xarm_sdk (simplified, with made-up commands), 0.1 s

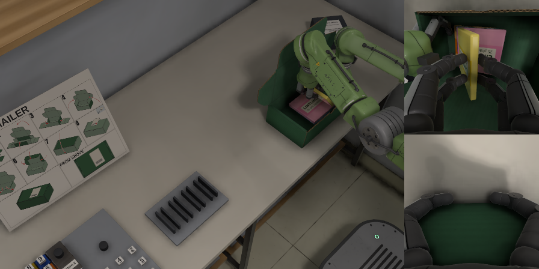R 529 -124 0, 0 1 -100, -100 -3 0, 48, tips 19 -32 131, 18 32 131, -18 32 130, -18 -32 130. L 531 2 123, 0 -35 -94, -1 94 -35, 11, tips 19 13 147, 18 -14 147, -18 -14 146, -18 13 147. Base. Camera 23 961 1237, 44 -41 -80, -68 -73 0
right.set_servo_cartesian([529.2, -123.5, 0.1, -179.7, 0.8, -88.5])
right.set_gripper_position(322)
right.move_thumb(18.6, -31.6, 130.6)
right.move_index(18.4, 32.3, 130.6)
right.move_middle(-18.4, 32.4, 130.1)
right.move_ring(-18.4, -32.5, 130.2)
left.set_servo_cartesian([531.1, 2.2, 123.1, -159.7, 0.0, -179.2])
left.set_gripper_position(75)
left.move_thumb(18.6, 12.7, 147.0)
left.move_index(18.4, -14.5, 146.8)
left.move_middle(-18.4, -14.1, 146.5)
left.move_ring(-18.4, 13.4, 146.9)
base.move(0.0, 0.0, 0.0)

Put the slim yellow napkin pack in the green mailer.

right.set_servo_cartesian([526.1, -124.1, -12.9, -180.1, 0.1, -88.8])
right.set_gripper_position(325)
right.move_thumb(18.5, -32.5, 131.2)
right.move_index(18.4, 32.8, 131.0)
right.move_middle(-18.4, 31.4, 134.4)
right.move_ring(-18.4, -34.4, 132.6)
left.set_servo_cartesian([531.2, 15.1, 105.6, -159.8, -0.1, -179.2])
left.set_gripper_position(210)
left.move_thumb(18.6, 25.7, 146.0)
left.move_index(18.4, -26.5, 145.8)
left.move_middle(-18.4, -26.1, 146.5)
left.move_ring(-18.4, 24.4, 145.9)
